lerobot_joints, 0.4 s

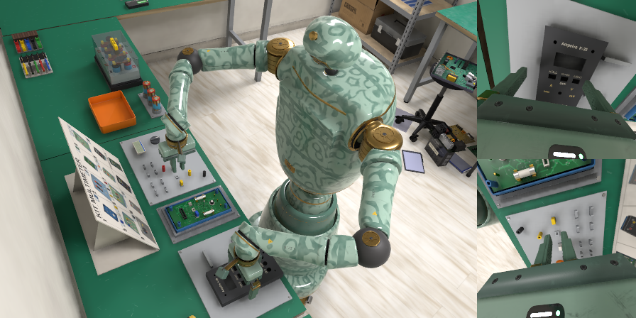R joints 88 37 -88 98 114 -104 5, 507 -170 888, 0 1 -100, 100 -4 0, 19. L joints 91 48 -98 95 111 -91 72, 514 268 854, 0 0 -100, -4 -100 0, 110. Torso joints 290. Base. Camera 881 688 1953, -40 -55 -73, -85 52 8
{"right_j1.pos": 88.5, "right_j2.pos": 37.1, "right_j3.pos": -88.3, "right_j4.pos": 97.5, "right_j5.pos": 113.6, "right_j6.pos": -104.0, "right_j7.pos": 5.5, "right_grip.pos": 17, "left_j1.pos": 91.3, "left_j2.pos": 48.3, "left_j3.pos": -97.9, "left_j4.pos": 94.8, "left_j5.pos": 110.5, "left_j6.pos": -91.4, "left_j7.pos": 72.4, "left_grip.pos": 100, "t1.pos": 290.0, "forward.pos": 0.0, "left.pos": 0.0, "turn_left.pos": 0.0}

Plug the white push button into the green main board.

{"right_j1.pos": 83.9, "right_j2.pos": 45.6, "right_j3.pos": -87.1, "right_j4.pos": 99.0, "right_j5.pos": 109.6, "right_j6.pos": -101.0, "right_j7.pos": -2.7, "right_grip.pos": 17, "left_j1.pos": 91.3, "left_j2.pos": 48.3, "left_j3.pos": -97.9, "left_j4.pos": 94.8, "left_j5.pos": 110.5, "left_j6.pos": -91.4, "left_j7.pos": 72.4, "left_grip.pos": 100, "t1.pos": 290.0, "forward.pos": 0.1, "left.pos": 0.0, "turn_left.pos": 0.0}
